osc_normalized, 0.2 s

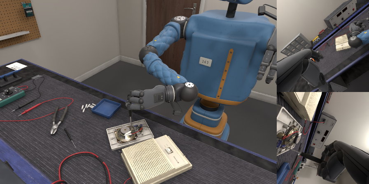R 654 -186 141, 8 -98 -20, 97 3 23, 0, tips 18 33 108, 25 55 109, 6 45 63, -14 43 56. L 439 202 280, 0 0 -100, -100 0 0, 96, tips 17 13 122, 29 -106 123, 6 -107 125, -18 -107 121. Camera 1105 159 548, -69 -46 -55, -55 83 0

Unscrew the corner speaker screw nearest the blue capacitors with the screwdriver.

[-0.003, 0.001, -0.020, 0.000, 0.000, 0.000, 1.00, 0.000, 0.000, 0.000, 0.000, 0.000, 0.000, 0.000, 0.000, 0.000, 0.000, 0.000, 0.000, 0.000, 0.000, 0.000, 0.000, 0.000, 0.000, -1.00, 0.000, 0.000, 0.000, 0.000, 0.000, 0.000, 0.000, 0.000, 0.000, 0.000, 0.000, 0.000]
